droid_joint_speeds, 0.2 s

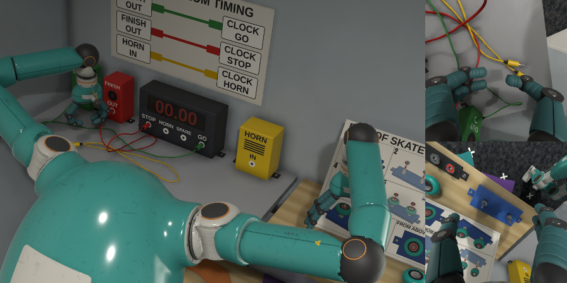R joints 120 125 -65 118 118 -107 -98, 332 -438 145, 0 1 -100, -57 82 1, 126, tips 0 -75 146, 12 74 147, -12 74 147. L joints 111 109 -67 117 106 -95 7, 426 397 75, 5 5 -100, -87 49 -1, 29, tips 0 24 129, 12 -22 130, -12 -22 130. Torso joints 344. Base. Camera -852 -671 1051, 76 38 -52, 49 -87 8

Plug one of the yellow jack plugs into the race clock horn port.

[0.00, 0.00, 0.00, 0.00, 0.00, 0.00, 0.00, 0.00, 0.000, 0.000, 0.000, 0.000, 0.000, 0.000, 0.000, 0.000, 0.000, -0.15, 0.10, -0.02, 0.27, -0.01, 0.14, 1.24, 0.77, 0.000, 0.000, 0.000, 0.000, 0.000, 0.000, 0.000, 0.000, 0.000, 0.000, 0.000, 0.000, 0.00]
